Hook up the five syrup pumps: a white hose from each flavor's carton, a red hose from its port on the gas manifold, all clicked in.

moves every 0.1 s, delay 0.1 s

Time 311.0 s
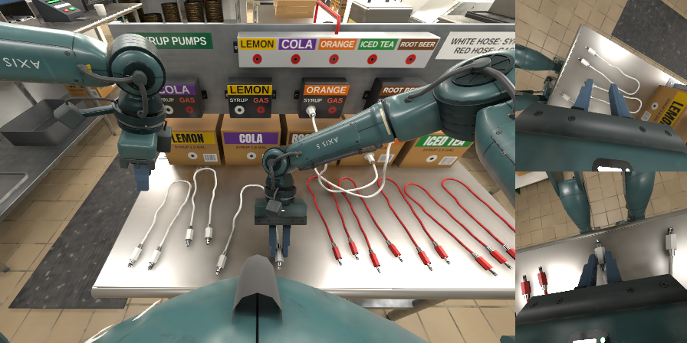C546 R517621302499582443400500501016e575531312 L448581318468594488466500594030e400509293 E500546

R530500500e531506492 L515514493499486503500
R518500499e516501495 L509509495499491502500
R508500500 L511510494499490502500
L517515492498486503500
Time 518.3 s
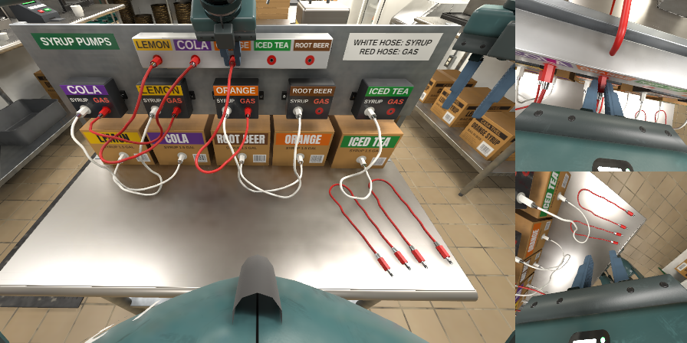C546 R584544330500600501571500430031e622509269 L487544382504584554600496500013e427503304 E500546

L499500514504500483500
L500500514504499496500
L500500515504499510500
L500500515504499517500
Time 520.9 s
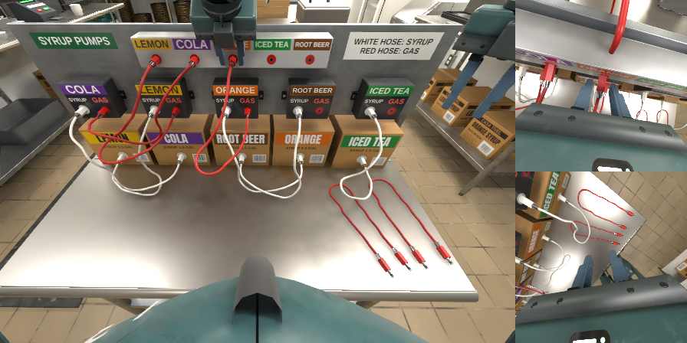C546 R584545330500600500571500430031e622509268 L486542379500584554600500499030e428501302 E500546

L498474481499498500500
L492467473495493500500e497479486
L485465465490487499500e499477484
L480469464488484498500
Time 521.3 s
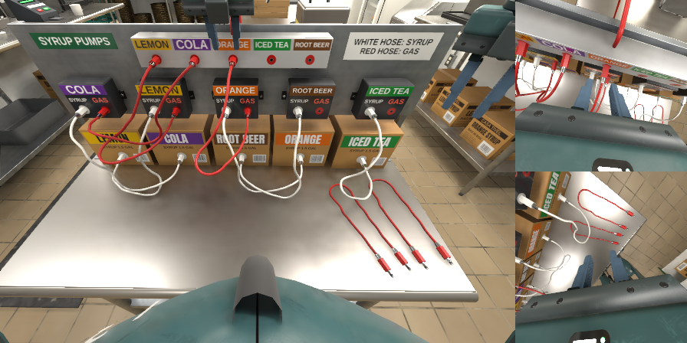C546 R584545330500600500571500430031e622509268 L484531370497587550600500507030e426496299 E500546

L477480468489485498500
L479490476491488499500
L485496485494492499500
L488498490496494499500
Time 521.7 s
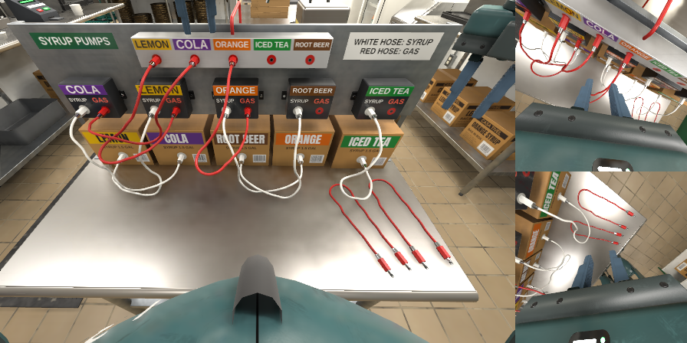C546 R584545330500600500571500430031e623509268 L475523358491593535596500526030e423490294 E500546

L487499490496494499500
L480501487495493499500
L472504481493490498500
L468506480493490497500
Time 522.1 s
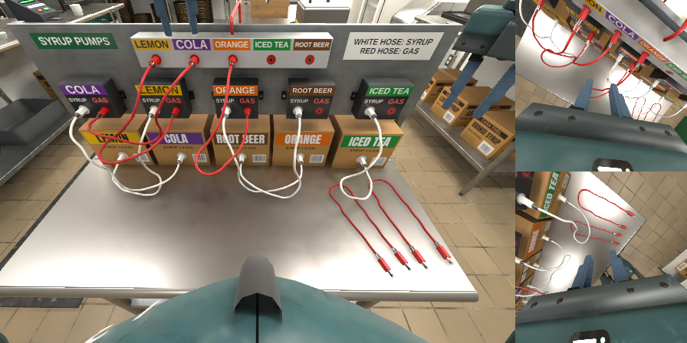C546 R584545330500600500571500430031e622509268 L466524351489596526592500539030e416490290 E500546

L472507483494491497500
L479506488495494498500
L487504493497496499500
L487505494498496499500e490501493
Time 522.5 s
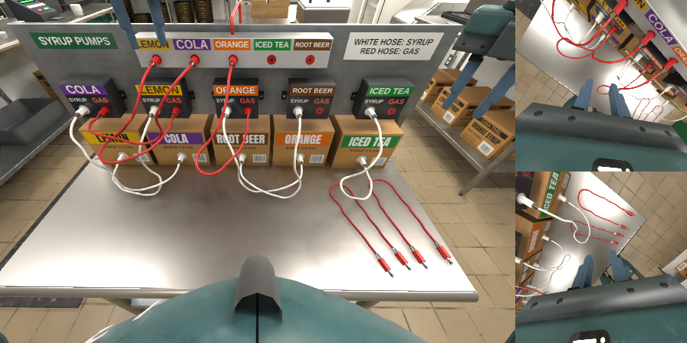C546 R584545330500600500571500430031e622509268 L456526346490598518588500547030e408493287 E500546

L480508490497495499500
L470512486495493497500
L460518482494491496500
L453522480494490496500
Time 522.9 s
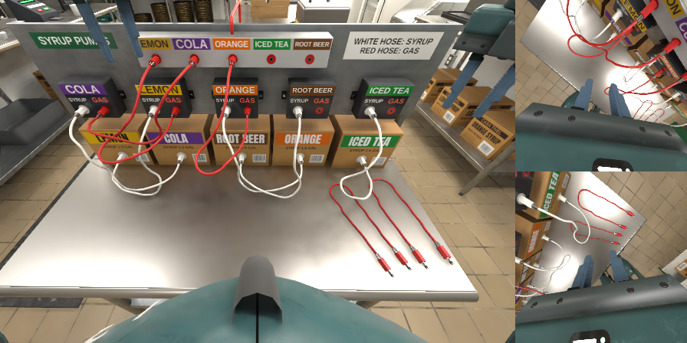C546 R584544330500600500571500430031e622509268 L444531340493599511582500557030e397497282 E500546

L450524480494489496500e463521476
L453524482494490496500e468521476
L460521484495492496500e474521478
L470516488496494497500
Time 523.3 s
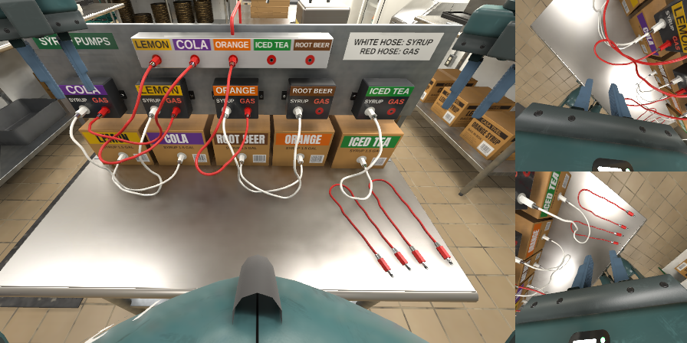C546 R584545330500600500571500430031e622509268 L424541331498600502573500568030e382507272 E500546

L480510492498496498500
L489505496499498499500
L496502499499499500500
hold
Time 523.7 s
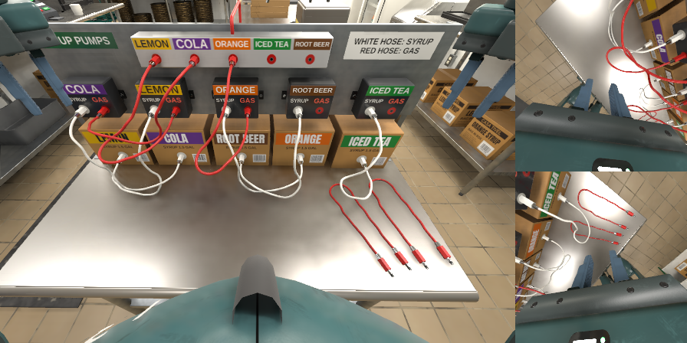C546 R584544330500600500571500430031e622509268 L418544329500600500571500571030e379510268 E500546

hold
hold
B500499500
B500495500
B500490500
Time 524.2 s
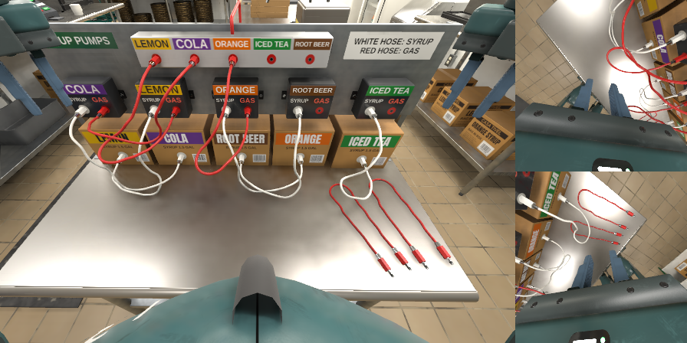C546 R584544330500600500571500430031e623509268 L418544329500600500570500571030e380510269 E500546

B500485500
B500480500
B500475500
B500472500
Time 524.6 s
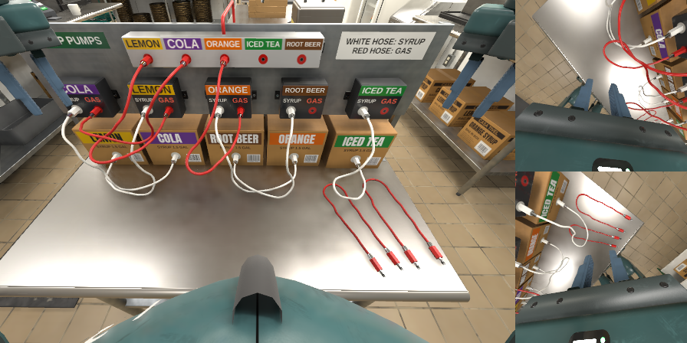C546 R584544330500600500571500430031e624509268 L418544329500600500570500571030e381510269 E500546

B499469499
B499467499
B500465500
B500464500
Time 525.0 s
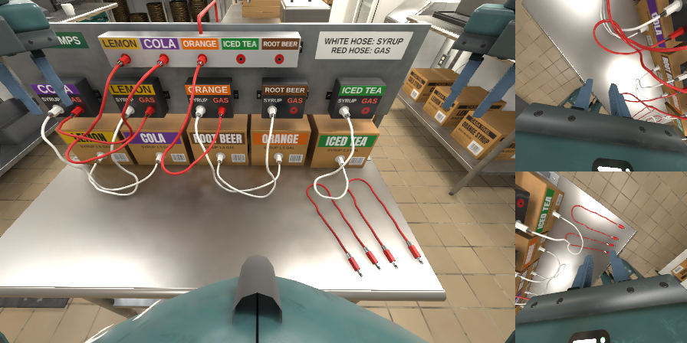C546 R584544330500600500571500430031e624509268 L418544329500600500570500571030e381510269 E500546

B500463500
B500464500
B500465500
B499467500
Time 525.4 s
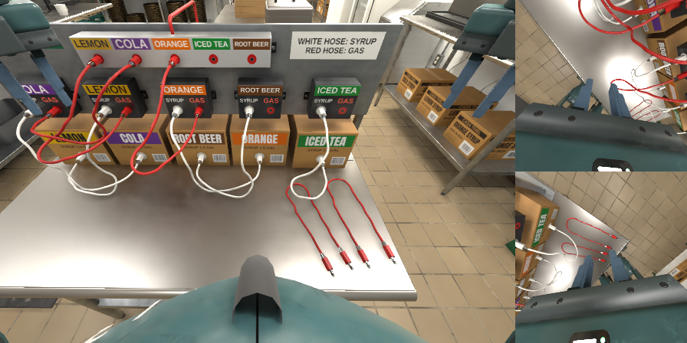C546 R584544330500600500571500430031e624509268 L418544329500600500570500571030e381510269 E500546

B499470500
B500474499
B500478499
B500482500
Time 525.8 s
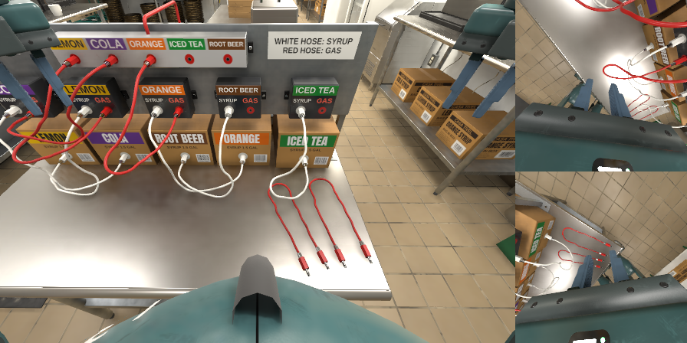C546 R584544330500600500571500430031e623509268 L418544329500600500570500571030e380510269 E500546

B500486500
B500492500
hold
hold
